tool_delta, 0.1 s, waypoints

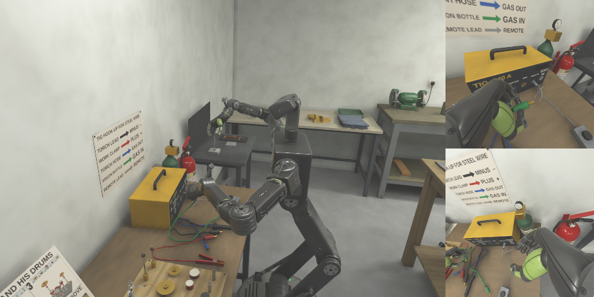R -42 596 1659, -4 68 -74, -92 27 30, 32, tips 15 23 124, 21 70 125, 4 70 126, -13 71 122, -27 72 109. L -110 788 1313, 24 76 61, 94 -3 -34, 3, tips 17 -33 107, 19 -55 109, 7 -46 61, -10 -43 55, -22 -42 50. Base. Camera 947, 0 38 92, 100 -1 0

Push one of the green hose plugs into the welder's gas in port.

R501500500500500501500t500500500r500500499l500500500 L495501538509487486497t501490493i504517488m500501501r500500500l500500500 B500500500
